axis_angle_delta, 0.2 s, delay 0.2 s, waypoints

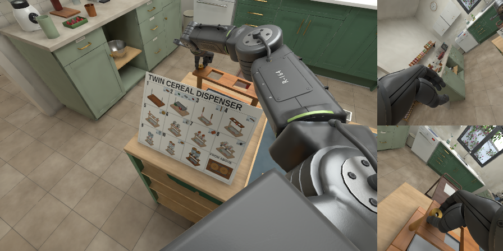R 667 -462 183, 0 0 -100, 37 -93 0, 17, tips 26 24 103, 13 57 105, 4 51 103, -9 36 47, -18 35 43. L 571 329 456, 36 -11 -93, -79 50 -36, 16, tips 13 -25 105, 20 -53 105, 5 -54 106, -8 -34 55, -18 -33 50. Base. Head -33 52. Camera 115 -41 636, 52 -33 -79, -54 -84 0

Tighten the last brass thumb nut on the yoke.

right position: 0.4 0.3 0.1; rotation: 0.01 0.00 -1.00 7.2; gripper: 0.5; thumb: -0.8 3.9 -2.2; index: 0.4 -2.5 -1.0; middle: 0.1 -1.1 -0.6; ring: 0.0 0.0 0.0; little: 0.1 -0.2 0.2
left position: 0.2 0.0 -0.1; rotation: -0.50 0.84 -0.21 0.1; gripper: 1.7; thumb: 0.0 0.0 0.0; index: 0.0 0.0 0.0; middle: 0.0 0.0 0.0; ring: 0.0 0.0 0.0; little: 0.0 0.1 -0.1
base: 0.0 0.0 0.0
